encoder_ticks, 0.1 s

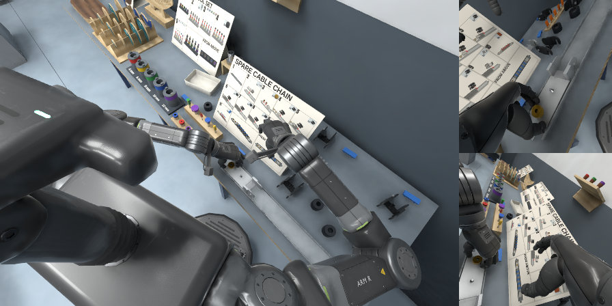R joints 52 45 -55 129 47 -70 32, 410 -79 208, 14 11 -98, 76 63 17, 76, tips 15 1 124, 24 92 126, 7 92 125, -10 41 66, -22 39 60. L joints 45 38 -79 117 33 -57 32, 351 30 29, -1 0 -100, -65 76 1, 40, tips 15 -19 124, 23 -74 125, 6 -74 125, -10 -40 66, -21 -39 60. Torso joints 395. Base. Camera 48 -163 817, 39 25 -88, 49 -87 -3
2638,2563,1418,3513,2587,1255,2416,76,15,1,124,24,92,126,7,92,125,-10,41,66,-22,39,60,2562,2479,1151,3379,2425,1397,2406,40,15,-19,124,23,-74,125,6,-74,125,-10,-40,66,-21,-39,60,395,0,0,2048

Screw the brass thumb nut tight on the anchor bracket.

2637,2563,1418,3512,2586,1256,2416,77,15,1,124,24,92,126,7,92,125,-10,41,66,-21,39,60,2511,2447,1176,3401,2296,1294,2568,41,15,-19,124,23,-74,125,6,-74,125,-10,-40,65,-21,-39,60,396,0,0,2048
